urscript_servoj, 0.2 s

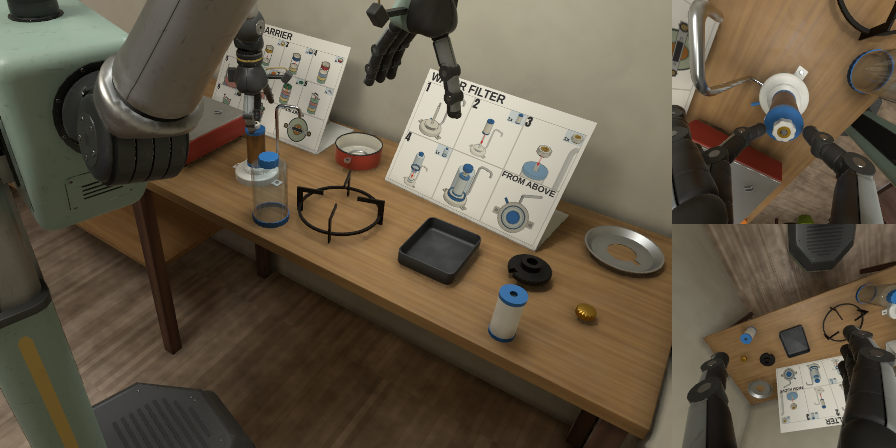R joints -12 147 28 101 -81 54 37, 457 -340 1231, 0 0 -100, 0 100 0, 126, tips 0 -75 145, 23 74 147, 0 74 147, -23 74 147. L joints 121 35 -130 109 -62 16 -156, 517 213 936, 1 -1 -100, -70 -71 0, 41, tips 0 31 145, 23 -103 129, 0 -28 147, -23 -99 132. Torso joints 710. Base. Camera -125 -845 1550, 53 60 -60, 77 -64 4
servoj([-0.2151, 2.5581, 0.4965, 1.7661, -1.4111, 0.9495, 0.6526]) # right
rq_move(0) # right
set_thumb([0.000, -0.075, 0.145]) # right
set_index([0.023, 0.074, 0.147]) # right
set_middle([0.000, 0.074, 0.147]) # right
set_ring([-0.023, 0.074, 0.147]) # right
servoj([2.1052, 0.6117, -2.2645, 1.8970, -1.0792, 0.2851, -2.7151]) # left
rq_move(171) # left
set_thumb([0.000, 0.031, 0.145]) # left
set_index([0.023, -0.103, 0.129]) # left
set_middle([0.000, -0.028, 0.147]) # left
set_ring([-0.023, -0.099, 0.132]) # left
set_torso([0.710])
set_base([0.000, 0.000, 0.0000])

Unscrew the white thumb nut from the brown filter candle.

rq_move(216) # left
set_thumb([0.000, 0.019, 0.145]) # left
set_middle([0.000, -0.016, 0.147]) # left
set_ring([-0.023, -0.102, 0.129]) # left
set_base([0.000, 0.000, 0.0001])
